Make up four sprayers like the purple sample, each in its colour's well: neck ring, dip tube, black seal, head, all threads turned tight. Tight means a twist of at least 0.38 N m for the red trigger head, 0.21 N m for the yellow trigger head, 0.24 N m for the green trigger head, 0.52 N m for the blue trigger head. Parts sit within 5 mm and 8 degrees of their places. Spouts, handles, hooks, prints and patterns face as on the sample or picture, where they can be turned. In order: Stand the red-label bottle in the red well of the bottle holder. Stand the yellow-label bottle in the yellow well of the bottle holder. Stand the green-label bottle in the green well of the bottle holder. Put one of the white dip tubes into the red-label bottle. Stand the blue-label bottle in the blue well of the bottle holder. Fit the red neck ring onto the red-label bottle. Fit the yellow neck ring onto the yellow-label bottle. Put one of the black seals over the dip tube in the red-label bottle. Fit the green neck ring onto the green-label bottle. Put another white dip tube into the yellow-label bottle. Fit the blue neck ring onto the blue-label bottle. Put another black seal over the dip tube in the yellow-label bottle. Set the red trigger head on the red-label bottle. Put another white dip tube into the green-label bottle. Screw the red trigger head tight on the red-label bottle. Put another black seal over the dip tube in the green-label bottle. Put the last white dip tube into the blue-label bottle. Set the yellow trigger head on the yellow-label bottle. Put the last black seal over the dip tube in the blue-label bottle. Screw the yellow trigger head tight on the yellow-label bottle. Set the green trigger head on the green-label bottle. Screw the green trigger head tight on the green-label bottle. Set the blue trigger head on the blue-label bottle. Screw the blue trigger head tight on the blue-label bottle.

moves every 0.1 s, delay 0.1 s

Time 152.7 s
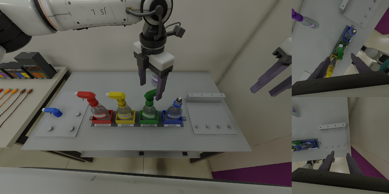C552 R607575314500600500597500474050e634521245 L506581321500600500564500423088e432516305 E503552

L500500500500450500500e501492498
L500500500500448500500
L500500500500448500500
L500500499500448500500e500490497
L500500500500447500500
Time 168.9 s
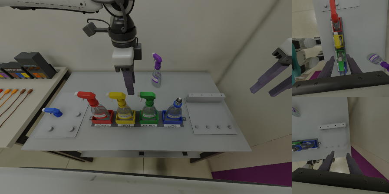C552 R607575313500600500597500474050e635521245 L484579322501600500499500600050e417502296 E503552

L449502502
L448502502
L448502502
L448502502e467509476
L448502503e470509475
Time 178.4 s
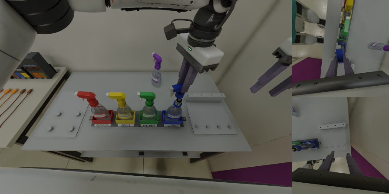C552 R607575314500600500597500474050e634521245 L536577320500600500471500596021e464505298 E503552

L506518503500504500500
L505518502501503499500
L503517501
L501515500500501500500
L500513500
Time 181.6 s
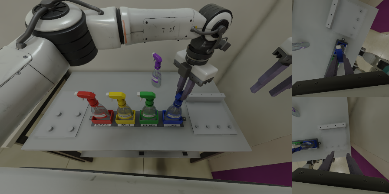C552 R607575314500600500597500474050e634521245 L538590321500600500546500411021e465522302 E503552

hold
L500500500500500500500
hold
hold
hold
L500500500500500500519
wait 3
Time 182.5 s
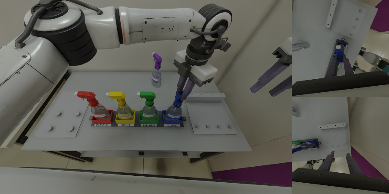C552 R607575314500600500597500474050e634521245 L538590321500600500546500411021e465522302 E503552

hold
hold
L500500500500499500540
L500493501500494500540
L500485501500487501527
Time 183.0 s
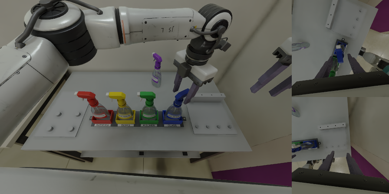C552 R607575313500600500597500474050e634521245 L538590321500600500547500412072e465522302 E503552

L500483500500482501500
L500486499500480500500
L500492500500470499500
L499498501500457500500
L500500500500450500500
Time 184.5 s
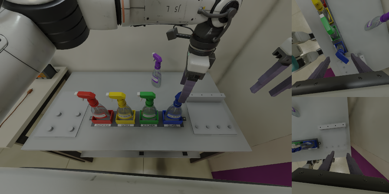C552 R607575313500600500597500474050e634521245 L538583321500600500517500598088e466512299 E503552

L500500500500448500500
L500500500500448500500
L500500500500448500500e502490495
L500500500501448500500
L500500500501447500500
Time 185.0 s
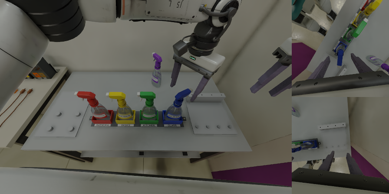C552 R607575313500600500597500474050e634521245 L538583321500600500427500568088e467507297 E503552

L500500500500447500500
L500500500500448500500
L501500500500448500500
L500500500500448500500
L500500500500448500500e501495497
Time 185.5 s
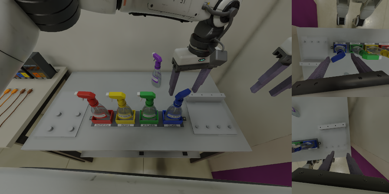C552 R607575314500600500597500474050e634521245 L538583321500600500403500474088e469503295 E503552

L500500500500448500500
L499500500500447500500e499500500
L500500500500448500500
L500508500500459500500e500505503
L500516500500473500460e499510506
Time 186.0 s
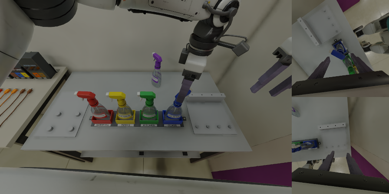C552 R607574313500600500597500474050e634521245 L538583321500600500468500405088e470501294 E503552

L500519500500480500460e500510505
L500515500500482500460
L500508499500489500500
L500503500
L500500500500500500460
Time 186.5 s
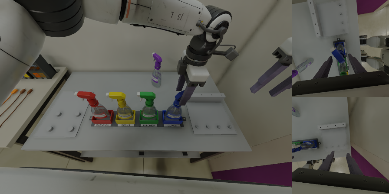C552 R607575314500600500597500474050e634521245 L538591321500600500499500400056e470505295 E503552

L500500500500500500460
L500500500500500500490
L500500500500500500490
L500500500500500500490
L500500500500500500490
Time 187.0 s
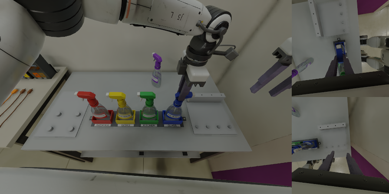C552 R607575313500600500597500474050e634521245 L538591321500600500499500400021e470505295 E503552

hold
L500500500500501500500
L500500500500513500500
L500500500500528500500
L499500499499540500500
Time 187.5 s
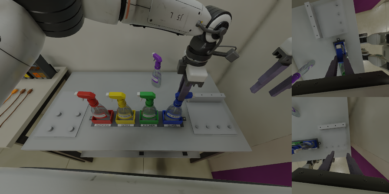C552 R607575313500600500597500474050e634521245 L538591321500600501485501401021e469505296 E503552

L500500499499548501500
L500500499499552501500
L500500499499553500500
L499501499499553500500
L499501499499552500500
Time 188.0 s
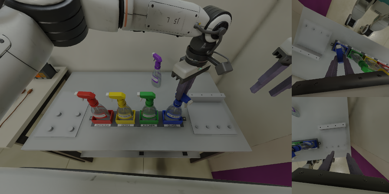C552 R607575313500600500597500474050e634521245 L538591321500600500411500454021e468510298 E503552

L500501499499552500500
L500500499499553500500
L500500499499553500500
L500500500499552500500
L500500500499552500500
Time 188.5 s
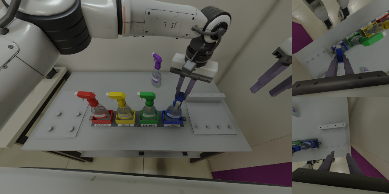C552 R607575313500600500597500474050e634521245 L538591321500600501413500550021e466514300 E503552

L500500499500553500500
L500500499500553500500
L500500500499553500500
L500500500499553500500
L500501500499552500500
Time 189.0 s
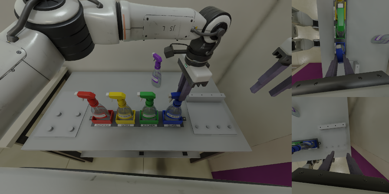C552 R607575313500600500597500474050e634521245 L538591321500600500496500600021e466518302 E503552

L500501499500552500500
L500500499500553500500
L500500500499553500500
L500500500499553500500
L500500499499553500500
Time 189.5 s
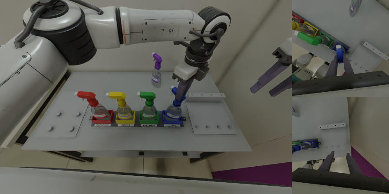C552 R607575313500600500597500474050e634521245 L538591321500600500582500557021e465521302 E503552

L500500499499552500500
L500500499499552500500
L500500499499553500500
L500500499499553500500
L500500499499552500500
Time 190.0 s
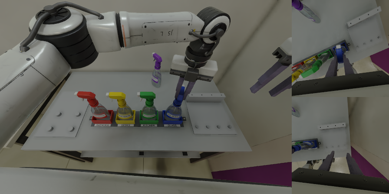C552 R607575313500600500597500474050e634521245 L538591321500600501592500461021e465524303 E503552

L500500499499547500500
L500500499499540500500
L500500499499525500500
L500500499499510500500
hold
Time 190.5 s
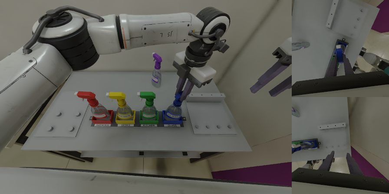C552 R607575313500600500597500474050e634521245 L538591321500600501546501411021e465525303 E503552

hold
L500500499499500500519
hold
hold
hold
hold
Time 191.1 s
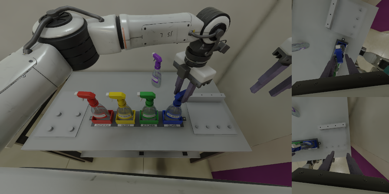C552 R607575314500600500597500474050e634521245 L538591321500600500545500411040e465525303 E503552

hold
L500497500500497500540
L500488500500490500540
L500481500500484500527e502487498
L500483500500481501500e503485496
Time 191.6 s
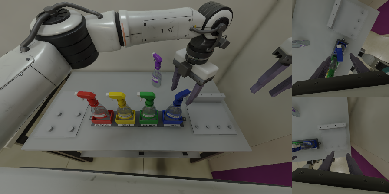C552 R607575313500600500597500474050e634521245 L538588321500600500554500416080e465524303 E503552

L500489500500476501500e502491497
L500494501500463500500e500496499
L500498501500452500500e499496499
L500500500500448500500
L500500500500448500500
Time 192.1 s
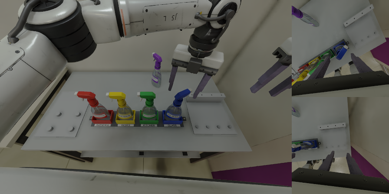C552 R607575314500600500597500474050e635521245 L538583321500600500595500469088e466519302 E503552

L500500500500448500500
L500500500500447500500
L500500500500447500500
L500500500500448500500
L500500500501448500500
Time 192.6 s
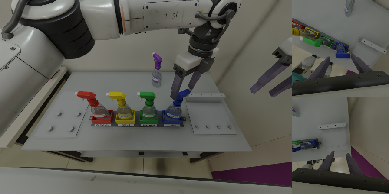C552 R607575313500600500597500474050e634521245 L538583321500600500577501564088e466517301 E503552

L500500500501448500500
L500500500500448500500e499492497
L500500500500448499500
L500500500500447500500
L500500500500447500500
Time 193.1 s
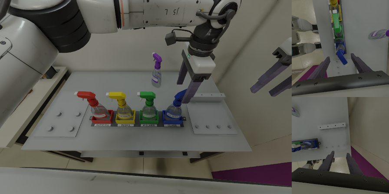C552 R607575313500600500597500474050e634521245 L538583321500600500488500599088e466513300 E503552

L500500500500448500500
L500500499500448500500
L500500500500448500500
L500500500500448500500
L500500500500448500500
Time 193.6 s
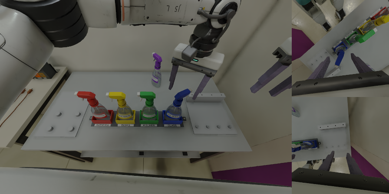C552 R607575314500600500597500474050e634521245 L538583321500600500410500543088e467510299 E503552

L501500500501447500500e503490495
L500500500501447500500
L500500500500448500500
L500500500500448500500
L500500500500448500500
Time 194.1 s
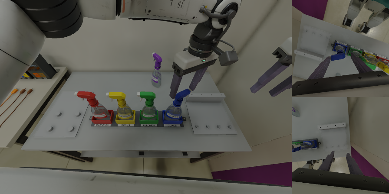C552 R607575314500600500597500474050e634521245 L538583321500600500415500447088e468506297 E503552

L500500500500448500500
L500503500500453500500
L500512500500466500500
L500519500500477500460e500509504
L500517500500481500460
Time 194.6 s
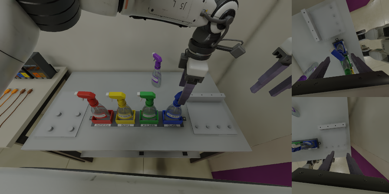C552 R607575314500600500597500474050e634521245 L538587321500600500481500402088e470503295 E503552

L500511500500485500460
L500505499500493500500
hold
L500500501500500500460
L500500501500500500460
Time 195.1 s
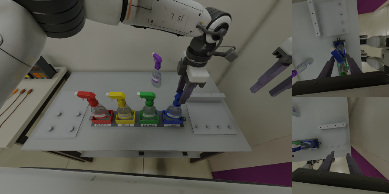C552 R607575313500600500597500474050e634521245 L538591321500600500498500400039e470505296 E503552

L500500499500500500469
hold
L500500500
hold
hold
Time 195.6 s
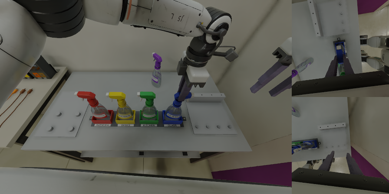C552 R607575313500600500597500474050e634521245 L538591321500600500499500400021e470505295 E503552

L500500500500516500500
L500500500500532500500
L499500500499543500500
L499500500499549500500
L500501499499552500500
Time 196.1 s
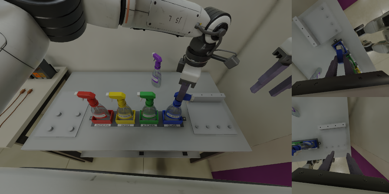C552 R607575313500600500597500474050e634521245 L538591321500600500449500414021e469507297 E503552

L500501499500553500500
L500500499500553500500
L500500500499552500500
L500500500499552500500
L500500500499553500500
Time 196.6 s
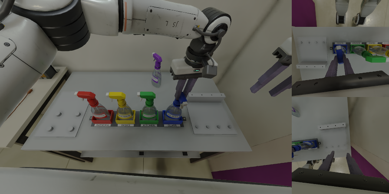C552 R607575313500600500597500474050e634521245 L538591321500600501400500496021e467512299 E503552

L500500500499553500500
L500501499499552500500
L500501499499552500500
L500501499499553500500
L500501499499553500500
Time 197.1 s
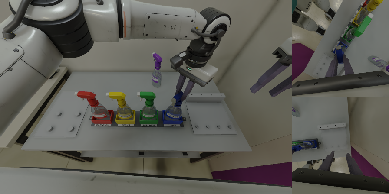C552 R607575313500600500597500474050e634521245 L538591321500600501443499582021e466517301 E503552

L500501499499551500500
L500501499499542500500
L500501499499532500500
L500501499499524500500
L501501499499519500500
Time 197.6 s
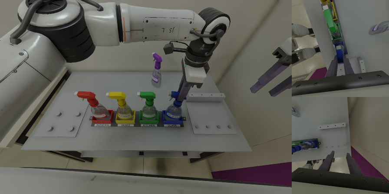C552 R607575313500600500597500474050e634521245 L538591321500600501516500599021e465519302 E503552

L501501499499515500500
L500501499500512500500
hold
hold
L500501499500493500500
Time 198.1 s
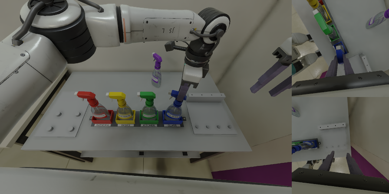C552 R607575313500600500597500474050e634521245 L538591321500600500531500595021e466520302 E503552

L500501499500483500500
L501501499499480500500
L501501500499482500500
L500501501500486500500e501496499
L500501500500491499529
